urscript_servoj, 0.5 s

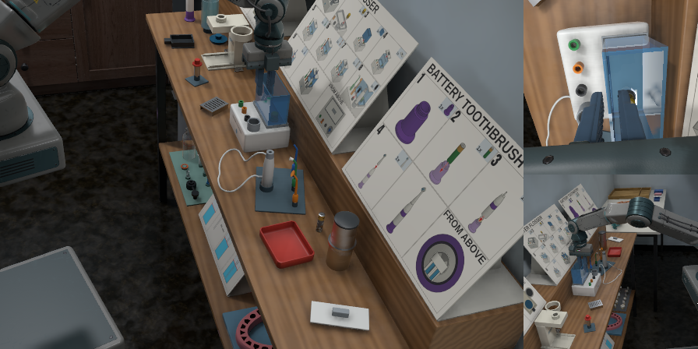R joints -9 57 -49 73 43 68 63, 663 -178 938, 1 0 -100, 97 -26 1, 15. Torso joints 529. Base. Camera -163 -1330 1811, 46 63 -63, 84 -54 8
servoj([-0.1622, 0.9953, -0.8515, 1.2736, 0.7497, 1.1872, 1.1081])
rq_move(221)
set_torso([0.529])
set_base([0.000, 0.000, 0.0000])

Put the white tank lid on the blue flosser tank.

servoj([-0.1633, 0.9248, -0.8500, 1.2532, 0.6849, 1.2295, 0.9104])
rq_move(214)
set_torso([0.528])
